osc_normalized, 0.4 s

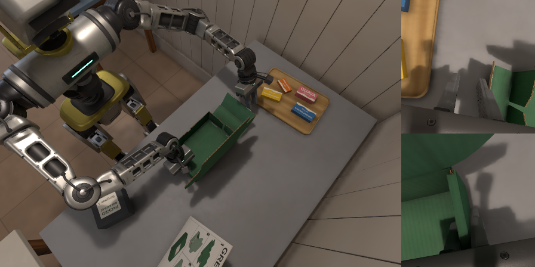R 461 4 27, 41 -5 -91, -12 -99 0, 8. L 509 384 113, 43 -10 -90, -12 -99 6, 27. Base. Camera 626 -119 926, -23 30 -92, 79 61 0

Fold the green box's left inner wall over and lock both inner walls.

[0.000, 0.000, 0.000, 0.000, 0.000, 0.000, 0.92, -0.029, -0.221, -0.068, -0.428, 0.100, -0.004, -0.02, 0.000, 0.000, 0.000]
